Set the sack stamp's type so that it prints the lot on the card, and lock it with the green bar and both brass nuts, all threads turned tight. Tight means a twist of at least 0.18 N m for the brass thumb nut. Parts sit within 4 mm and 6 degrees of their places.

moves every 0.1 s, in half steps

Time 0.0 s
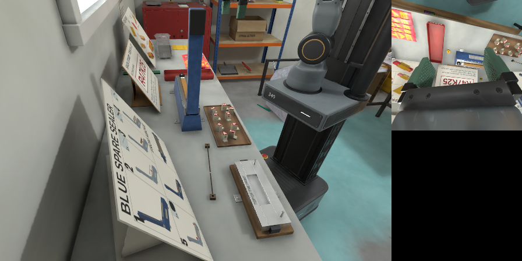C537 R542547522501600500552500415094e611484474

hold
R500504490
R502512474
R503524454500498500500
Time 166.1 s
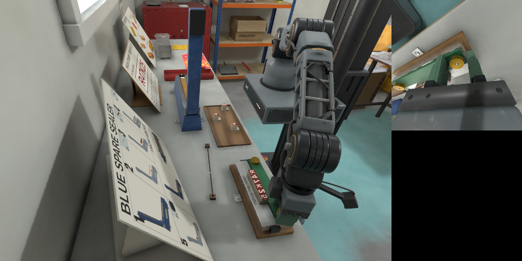C537 R554617324500600500483500401038e575538401

R499470503500502500512
R500450500
R500434500
R500426500
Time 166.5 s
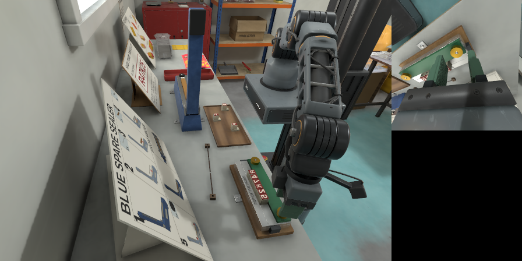C537 R554606324500600500482500402045e575533403

R500428500
R500440500
R501460502
R500480500
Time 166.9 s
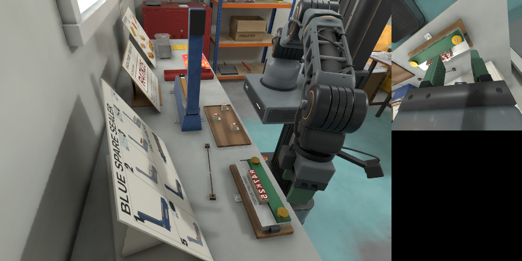C537 R554594324500600500482500402050e576529405

R500494500
R500500500
hold
hold
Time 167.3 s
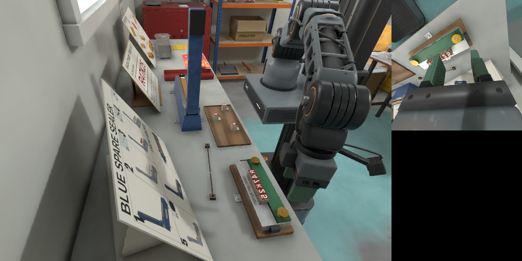C537 R554593324500600500482500402050e576529405

hold
hold
hold
hold
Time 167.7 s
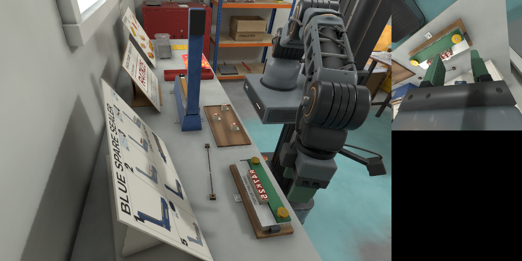C537 R554593324500600500482500402050e576529405

done
